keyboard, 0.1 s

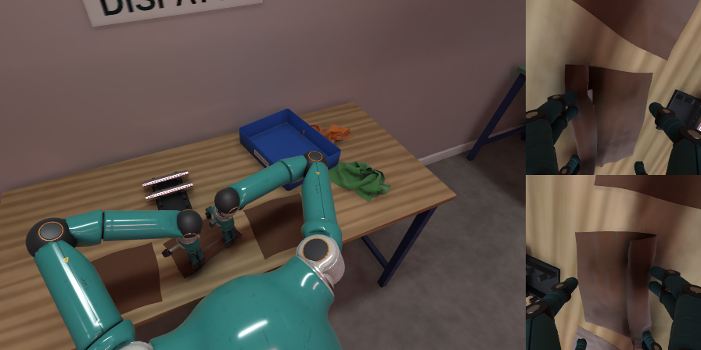R -141 924 626, -21 95 24, 63 31 -71, 101, tips 0 -59 145, 12 59 146, -12 58 146. L -237 921 547, -21 95 24, -63 -32 71, 100, tips 0 59 145, 12 -58 146, -12 -58 146. Base. Camera 977, 1 72 69, 100 -1 0

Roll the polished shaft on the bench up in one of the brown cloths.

R> a1 r1 w1 x1 L> a1 r1 w1 x1
